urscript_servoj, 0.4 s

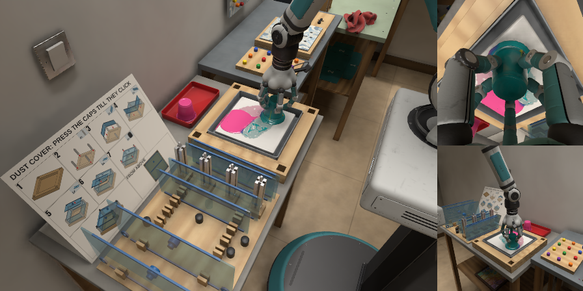R joints 25 38 116 1 25 -111, 477 -193 87, 0 0 -100, 8 100 0, 47, tips 0 -33 146, 31 -10 147, 18 25 146, -18 24 146, -29 -9 147. Torso joints 781. Base. Camera 239 626 777, 33 -59 -73, -87 -49 0
servoj([0.4381, 0.6705, 2.0309, 0.0157, 0.4368, -1.9452])
rq_move(179)
set_thumb([0.000, -0.033, 0.146])
set_index([0.031, -0.010, 0.147])
set_middle([0.018, 0.025, 0.146])
set_ring([-0.018, 0.024, 0.146])
set_little([-0.029, -0.009, 0.147])
set_torso([0.781])
set_base([0.000, 0.000, 0.0000])

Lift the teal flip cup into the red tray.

servoj([0.4375, 0.6051, 2.0450, 0.0127, 0.4896, -1.9420])
rq_move(203)
set_thumb([0.000, -0.026, 0.144])
set_index([0.018, -0.005, 0.142])
set_middle([0.012, 0.016, 0.142])
set_ring([-0.010, 0.014, 0.142])
set_little([-0.017, -0.006, 0.142])
set_base([0.000, 0.000, 0.0001])
